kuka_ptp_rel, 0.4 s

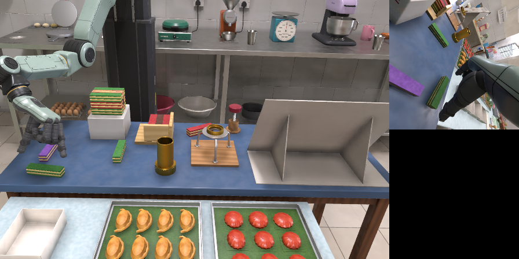R joints 13 35 66 41 -87 -108, 753 -15 80, 42 -1 -91, 1 100 0, 80, tips 19 -13 148, 20 120 150, 8 52 89, -13 49 80. Torso joints 659. Base. Camera 1510 513 602, -88 -8 -47, -11 99 3

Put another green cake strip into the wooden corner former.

PTP_REL {A1 -0.25, A2 0.53, A3 -7.51, A4 0.40, A5 5.42, A6 -4.48}
GRIP(80.2)
